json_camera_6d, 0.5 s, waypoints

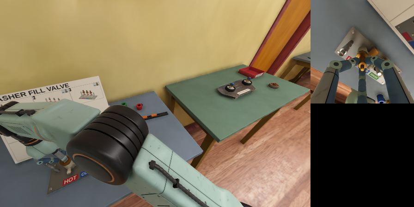R -401 230 477, 0 75 66, 80 -40 45, 14, tips 0 -15 146, 14 7 146, -12 7 146. Base. Camera 1516, 0 -75 -67
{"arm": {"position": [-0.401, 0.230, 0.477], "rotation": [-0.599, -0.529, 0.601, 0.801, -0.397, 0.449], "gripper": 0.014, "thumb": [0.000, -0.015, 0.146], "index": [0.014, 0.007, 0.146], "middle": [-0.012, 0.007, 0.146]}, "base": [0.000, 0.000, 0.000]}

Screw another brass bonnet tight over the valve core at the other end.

{"arm": {"position": [-0.401, 0.230, 0.477], "rotation": [0.052, -0.660, 0.750, 0.999, 0.037, -0.037], "gripper": 0.000, "thumb": [0.000, -0.004, 0.141], "index": [0.000, 0.000, 0.138], "middle": [0.001, -0.001, 0.138]}, "base": [0.000, 0.000, 0.000]}
